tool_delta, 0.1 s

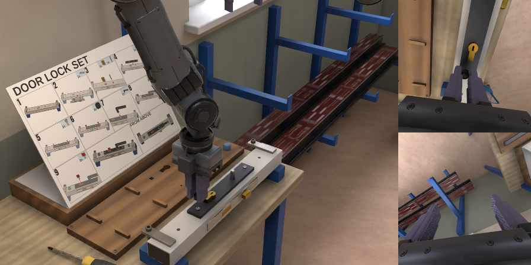R 124 494 1521, 0 100 0, -83 0 -55, 94. L -7 720 939, 0 100 1, 81 0 -58, 15. Base. Camera 1719, 0 52 86, 100 0 0

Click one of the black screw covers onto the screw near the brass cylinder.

R500500500500500500500 L493507505500500500485 B500500500
